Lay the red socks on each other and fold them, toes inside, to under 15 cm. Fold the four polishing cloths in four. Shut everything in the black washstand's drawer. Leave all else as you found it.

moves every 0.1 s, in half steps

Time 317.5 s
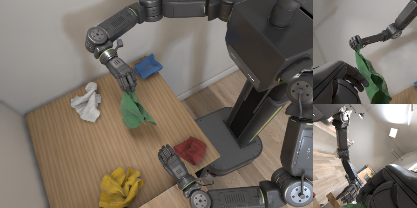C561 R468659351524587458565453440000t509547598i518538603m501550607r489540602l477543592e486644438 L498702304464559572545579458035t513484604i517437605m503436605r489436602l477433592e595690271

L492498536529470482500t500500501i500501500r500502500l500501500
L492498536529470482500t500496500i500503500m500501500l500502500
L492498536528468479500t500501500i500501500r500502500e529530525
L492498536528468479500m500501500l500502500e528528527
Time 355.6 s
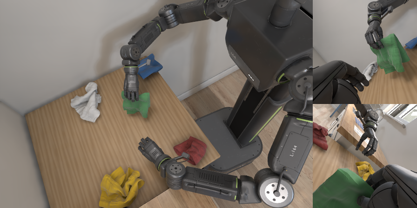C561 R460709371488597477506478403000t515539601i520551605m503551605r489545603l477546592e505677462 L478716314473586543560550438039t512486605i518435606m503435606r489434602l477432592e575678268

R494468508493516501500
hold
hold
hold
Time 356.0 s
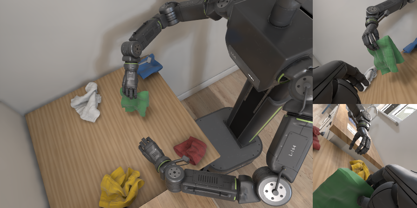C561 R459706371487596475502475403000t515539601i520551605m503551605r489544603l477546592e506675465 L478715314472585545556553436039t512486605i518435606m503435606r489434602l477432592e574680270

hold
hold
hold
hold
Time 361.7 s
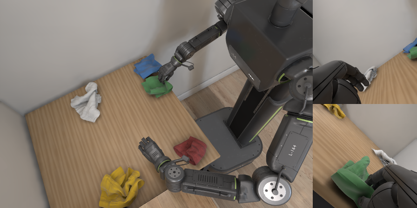C561 R494743414478597488415475453000t513539601i520550605m503551606r489545603l477546592e583698473 L478715315472585545556553436039t512486605i518435606m503435606r489434602l477432592e574681270

hold
hold
hold
R501502503
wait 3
R506502502494500510500
R509504504486500523500
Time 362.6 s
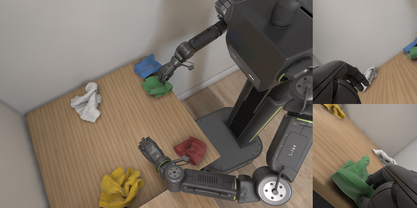C561 R494743414477597488416474453000t513539601i520551605m503551606r489545603l477546592e584697473 L478715315472585545556553436039t512486605i518435606m503435606r489434602l477432592e574681270

R512506507480500533500
R514508508479500535500t504526484
R514506508485500526500t503519490i497483494m500491496r500501499l500501500
R514504508491500516500t501502499i497493498m500496498r500505499l500505500
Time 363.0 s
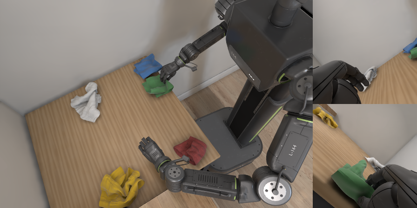C561 R495744414462590478421456456000t513539601i520551606m503551606r489545603l477546592e591695472 L478715315472585545556553436039t512486605i518435606m503435606r489434602l477432592e574681270

R511504505t500489503i498500500m500501500r500507499l500507500
R511502505498500504500t500489503m501500500r500505500
R509500504t500484503i499506500m500506500r500507500l500508500
R510500506t499493501i499503500m500501500r500502500l500503500
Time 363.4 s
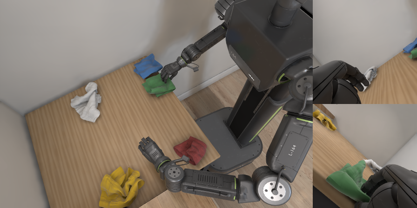C561 R496744415459588477423453457011t513528604i518551606m504552605r489552602l477553592e593694472 L478715315472585545556553436039t512486605i518435606m503435606r489434602l477432592e574681270

R510500506t500493500i500507500m500506500r500507500l500507500
R510498506t500500499i500501500m500501500r500502500l500501500
R512492507501500498500t500495500i500506500m500506500r500507500l500507500
R516484509502500496500t500499500i500501500m500502500r500501500l500502500
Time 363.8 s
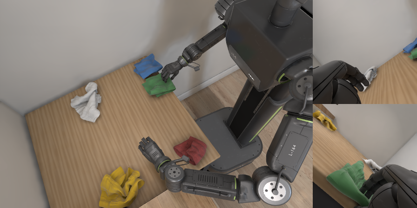C561 R498744416459588477423453457021t513523604i518556606m503556605r489557602l477558592e594693473 L478715315472585545556553436039t512486605i518435606m503435606r489434602l477432592e574681270

R520478510502500494500t500493500i500506500m500506500r500506500l500507500
R520472510505500493500t500495500
R509454504508500486500m500504500
R498436499513500479500
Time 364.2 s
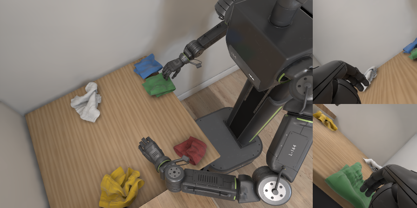C561 R500740417463590479421457456033t513517604i518562606m503562605r489562602l477565592e596690475 L478715315472585545556553436039t512486605i518435606m503435606r489434602l477432592e574681270

R490420494516500472500
R480416490517498470500
R460430481514494477500
R433448473508490486500
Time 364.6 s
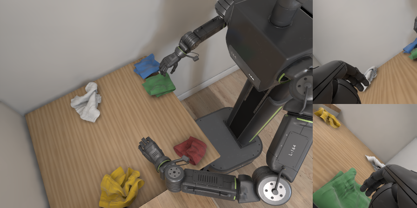C561 R497728416477596487416473452034t512516604i518562606m503563605r489563602l477565592e586691479 L478715315472585545556553436039t512486605i518435606m503435606r489434602l477432592e574681270

R414462467506486492500
R403468462504484495500
R399470461503484497500
R398472460501484498500
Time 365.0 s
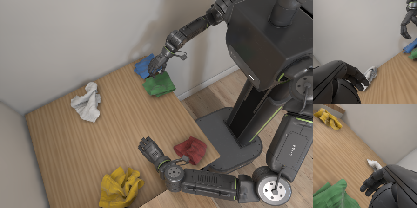C561 R483723410482598488419478445034t512516604i518562606m503563605r489563602l477565592e563694481 L478715315472585545556553436039t512486605i518435606m503435606r489434602l477432592e574680270

R395482457499482502500
R392494451496482505500
R391502449492482508500
R390506446492482510500
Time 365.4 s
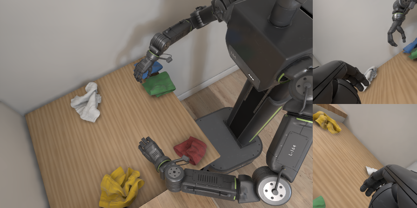C561 R466721403482597485425477438034t512516604i518562606m503563605r489563602l477565592e543695477 L478715315472585545556553436039t512486605i518435606m503435606r489434602l477432592e574680270

R391508444491482511500e410510441
R392510442489480511500e415508434
R392510442489480511500
R395510446491482511500
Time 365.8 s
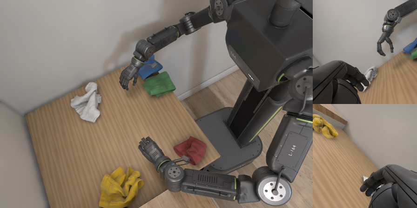C561 R448723394480596478433471431034t512516604i518562606m503563605r489563602l477565592e529696468 L478715315472585545556553436039t512486605i518435606m503435606r489434602l477432592e574680270

R424506460492488510500
R458504476
hold
hold
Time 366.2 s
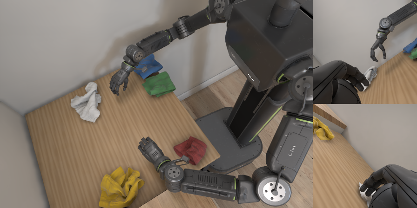C561 R439724389478594474438466429034t512516604i518562606m503563605r489563602l477565592e522695461 L478716315472585545556553436039t512486605i518435606m503435606r489434602l477432592e574680270

hold
hold
hold
hold
R502496501e494508500 Le498502495
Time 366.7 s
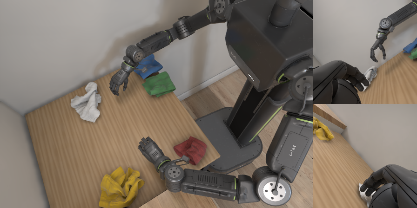C561 R438724388477594474438465429034t512516604i518562606m503563605r489563602l477565592e522695461 L478716315472585545556553436039t512486605i518435606m503435606r489434602l477432592e574680270

Re493516501 Le497508492
Re490524502 L503496499e498514488
Re488528504 Le498520488
Re488532504 Le499524487
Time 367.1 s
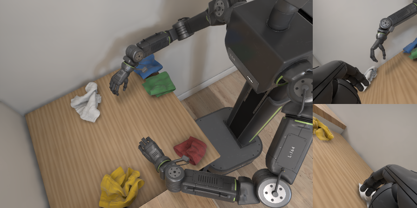C561 R438724389477594474438466429034t512516604i518562606m503563605r489563602l477565592e521698462 L478715314472585545556553436039t512486605i518435606m503435606r489434602l477432592e574682268

Re486536503 Le499528487
Re486540503 Le496528488
Re484540502 Le496530488
Re484538502 Le496530488
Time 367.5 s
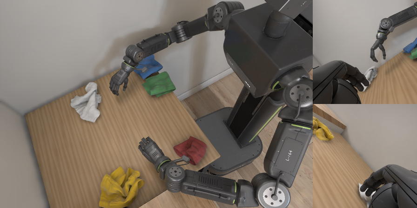C561 R438724389477594474438465429034t512516604i518562606m503563605r489563602l477565592e519704463 L478715314472585545556553436039t512486605i518435606m503435606r489434602l477432592e574686266

Re484536502 L504500502e496528490
R503500499e485532500 Le497526492
Re486528498 Le496522494
Re487522499 L502500501e495518496
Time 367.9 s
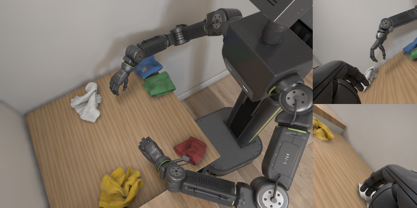C561 R438724388477594474438465429034t512516604i518562606m503563605r489563602l477565592e517710463 L478715315472585545556553436039t512486605i518435606m503435606r489434602l477432592e574690264

Le494514498
hold
hold
hold
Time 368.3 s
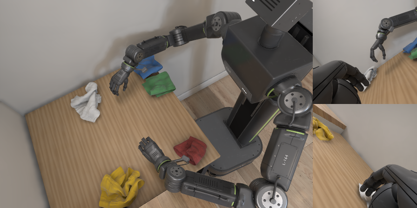C561 R438724388477594474438465429034t512516604i518562606m503563605r489563602l477565592e516712464 L478715315472585545556553436039t512486605i518435606m503435606r489434602l477432592e574692264

hold
R491506485500512504500t500501500l500499500
R478512469500526511500i500499500m500499500r500499500
R466516456500536515500
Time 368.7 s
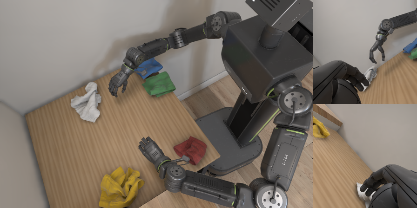C561 R436725386473593476434464434033t513517604i518562606m503562605r489563602l477564592e516713461 L478715315472585545556553436039t512486605i518435606m503435606r489434602l477432592e574692264

R462518450499540517500r500498500
R461518447499542519500t500501500m500499500l500499500
R461516447501542520500i500499500
R461516447501542520500t500505499i500496499m500498499l500498500
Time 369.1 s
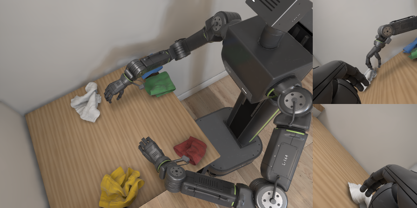C561 R429728378460590483425457450031t513517604i518561606m503561605r489561602l477563592e516721448 L478716314472585545556553436039t512486605i518435606m503435606r489434602l477432592e574692264

R461516447501544520500t500502500i500498500m500498500r500499500l500499500
R461518447498544521500t500504500i500497500l500499500
R461520447501542520500t500499500i500501500
R459526453501538518500t500499500l500499500e505506394
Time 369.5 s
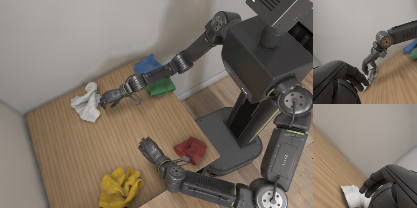C561 R422731370449586494420449468026t513520604i518558605m503559605r489560602l477562592e518726430 L478716314472585545556553436039t512486605i518435606m503435606r489434602l477432592e574692264

R456532460503536514500t500499500i500501500r500499500e491490412
R454540466505532513500e479478426
R451542467505532513500l500499500e468468431
R448544468506530511500i500499500m500499500e462458430
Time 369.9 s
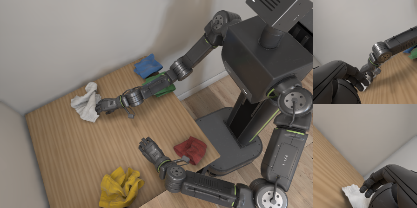C561 R414738365443582505419445482027t513520604i518559605m503559605r489559602l477561592e516724418 L478716314472585545556553436039t512486605i518435606m503435606r489434602l477432592e574692264

R451542471504528510500e457448430
R465528481503520508500e468456448
hold
R494504498
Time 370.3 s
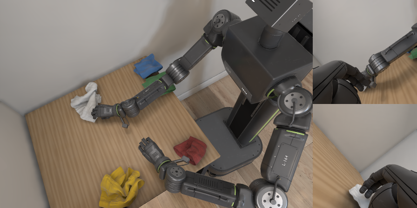C561 R408742362441580513419442490026t513520604i518558605m503558605r489559602l477561592e511717409 L478716314472585545556553436039t512486605i518435606m503435606r489434602l477432592e574692264

hold
hold
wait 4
R500496504
hold
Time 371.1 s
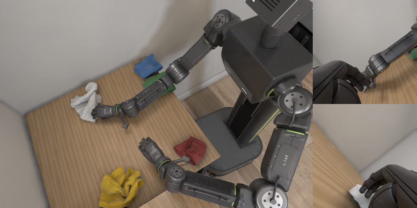C561 R408742362441580513419442490026t513520604i518558605m503558605r489559602l477561592e511717409 L478716314472585545556553436039t512486605i518435606m503435606r489434602l477432592e574692264

hold
R503498503
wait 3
R497502503
R490504502
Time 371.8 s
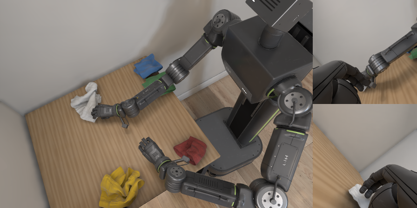C561 R408742362441579513419442490026t513520604i518558605m503558605r489559602l477561592e511717409 L478716314472585545556553436039t512486605i518435606m503435606r489434602l477432592e574692264

R484502502
R480500502
R477500503
R474500505
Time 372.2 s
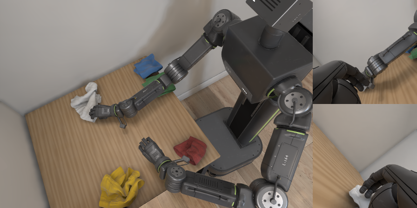C561 R405743362441580513419442490025t512521604i518558605m503558605r489559602l477561592e509714407 L478716314472585545556553436039t512486605i518435606m503435606r489434602l477432592e574692264

R472500504
R474500505t500499501
R481498503
Rt500498501
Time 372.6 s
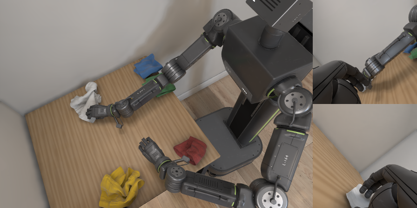C561 R401743363441580513419442490024t512522604i518558605m503558605r489559602l477561592e506710405 L478716314472585545556553436039t512486605i518435606m503435606r489434602l477432592e574692264

hold
Rt501497500
R501500503
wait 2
R498494504500494489500l500499500
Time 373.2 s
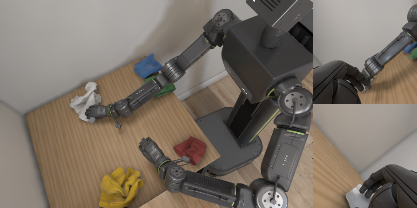C561 R400743363441580513419442490025t512521604i518558605m503558605r489559602l477561592e505709404 L478716314472585545556553436039t512486605i518435606m503435606r489434602l477432592e574692264

R496488505499486476500t501499500r500498500l500498500
R494482504497478466500i500499500m500499500r500499500l500499500
R495478502495476465500
R497480501495482474500t499501500
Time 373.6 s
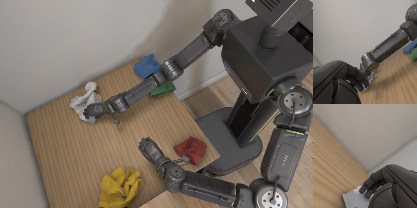C561 R399741363453588508413454483025t513520604i518558605m504558605r489558602l477560592e503708406 L478716314472585545556553436039t512486605i518435606m503435606r489434602l477432592e574692264

R499486502497488486500
hold
hold
hold
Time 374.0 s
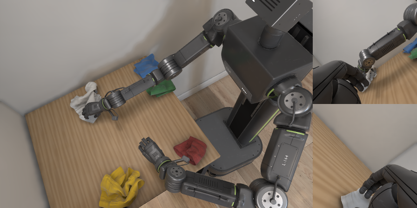C561 R399740363458591505411460479024t512521604i518558605m504557605r489558602l477560592e502706407 L478716314472585545556553436039t512486605i518435606m503435606r489434602l477432592e574692264

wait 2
L501496503
R504498502e496508500 Le496508498
Re495518502 Le494514498
Re494530504 Le495520496
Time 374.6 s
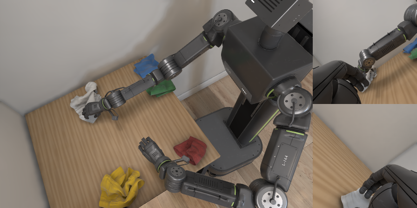C561 R399740363458591505411460479024t512521604i518558605m504557605r489558602l477560592e502708408 L478715314472585545556553436039t512486605i518435606m503435606r489434602l477432592e574693263

R502496501e493534501 L502496501e494524493
Re493538501 Le494526493
Re491540501 Le494528493
Re491538501 L502498501e493528495
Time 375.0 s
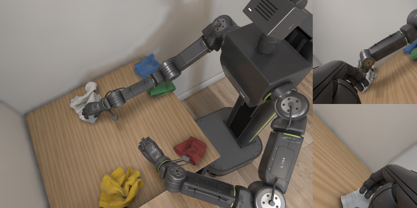C561 R399740362458591505411460479024t512521604i518558605m504557605r489558602l477560592e501714409 L478715314472585545556553436039t512486605i518435606m503435606r489434602l477432592e574696262

Re491534501 Le493526495
R501498503e492528499 L501500503e493522497
Re494520498 Le494518498
R503500503
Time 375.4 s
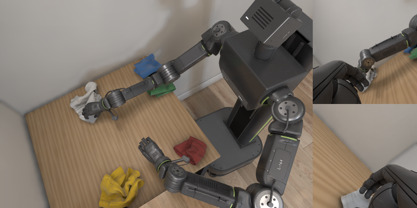C561 R399740362458591504411460479024t512521604i518558605m504557605r489558602l477560592e500719409 L478715314472585545556553436039t512486605i518435606m503435606r489434602l477432592e573700261

hold
hold
hold
hold
R497504503494502493500
